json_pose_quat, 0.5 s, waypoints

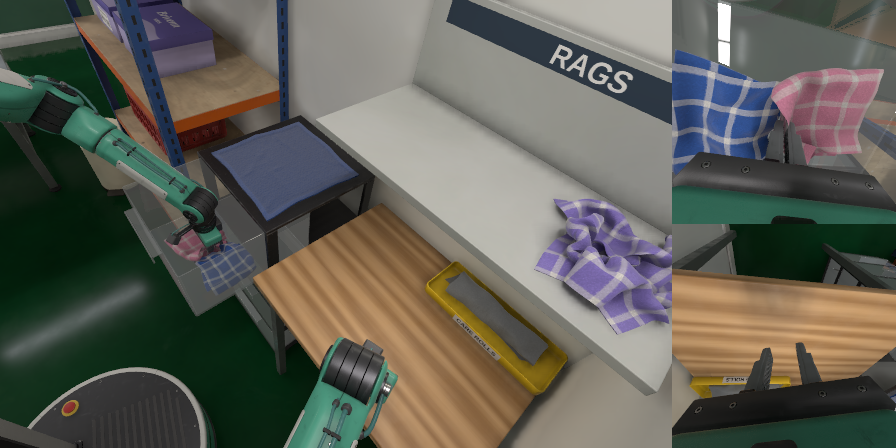R 664 -200 914, 36 21 -91, -51 86 0, 32. L 454 352 698, -4 12 -99, -26 96 13, 3. Base. Camera 464 -350 1575, 34 56 -76, 90 -42 9
{"right": {"position": [0.664, -0.200, 0.914], "rotation": [0.208, -0.261, 0.941, 0.055], "gripper": 0.032}, "left": {"position": [0.454, 0.352, 0.698], "rotation": [0.011, 0.131, -0.989, -0.062], "gripper": 0.003}, "base": [0.000, 0.000, 0.000]}

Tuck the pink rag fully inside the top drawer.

{"left": {"position": [0.455, 0.346, 0.699], "rotation": [0.019, 0.131, -0.984, -0.123], "gripper": 0.022}}
